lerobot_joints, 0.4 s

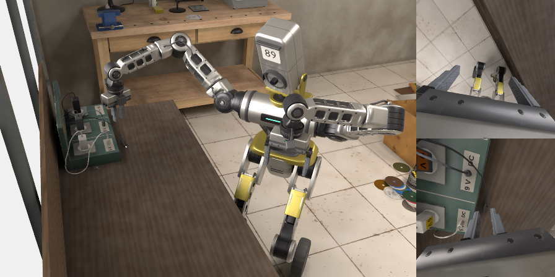R joints 15 130 -45 83 133 -75 73, 238 -632 904, 0 -1 -100, -95 30 0, 23. L joints 133 32 -102 97 -53 97 -116, 387 115 1011, 0 0 -100, 0 -100 0, 110. Torso joints 241. Base. Camera 1377 303 1760, -76 -35 -56, -43 90 2
{"right_j1.pos": 15.4, "right_j2.pos": 130.4, "right_j3.pos": -45.4, "right_j4.pos": 83.3, "right_j5.pos": 132.6, "right_j6.pos": -74.6, "right_j7.pos": 73.0, "right_grip.pos": 21, "left_j1.pos": 132.7, "left_j2.pos": 31.9, "left_j3.pos": -101.9, "left_j4.pos": 97.0, "left_j5.pos": -53.1, "left_j6.pos": 97.3, "left_j7.pos": -116.3, "left_grip.pos": 100, "t1.pos": 241.5, "forward.pos": 0.0, "left.pos": 0.0, "turn_left.pos": 0.0}

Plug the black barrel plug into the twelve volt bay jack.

{"right_j1.pos": 19.1, "right_j2.pos": 125.1, "right_j3.pos": -50.7, "right_j4.pos": 83.3, "right_j5.pos": 139.7, "right_j6.pos": -72.3, "right_j7.pos": 81.2, "right_grip.pos": 21, "left_j1.pos": 132.7, "left_j2.pos": 31.9, "left_j3.pos": -101.9, "left_j4.pos": 97.0, "left_j5.pos": -53.1, "left_j6.pos": 97.3, "left_j7.pos": -116.2, "left_grip.pos": 100, "t1.pos": 241.4, "forward.pos": 0.0, "left.pos": 0.0, "turn_left.pos": 0.0}
